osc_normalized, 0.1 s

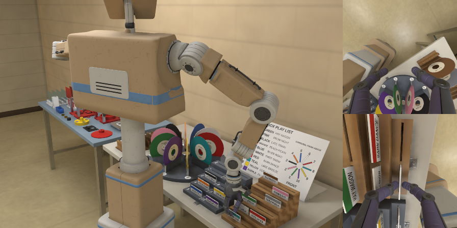R 147 -397 50, 4 -2 -100, -94 34 -5, 5, tips 0 -10 146, 0 12 147. L 267 416 310, -5 -3 -100, 82 58 -6, 52, tips 0 34 146, 0 -34 146. Base. Camera -1020 -877 880, 79 53 -31, 55 -83 -1

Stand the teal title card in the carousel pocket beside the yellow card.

[0.004, 0.002, -0.009, 0.000, 0.000, 0.000, 1.00, 0.000, 0.000, 0.000, 0.000, -0.007, 0.000, 0.000, 0.000, 0.000, 0.000, 0.000, 0.000, 0.17, 0.000, 0.000, 0.000, 0.000, 0.000, 0.000, 0.000, 0.000, 0.000]
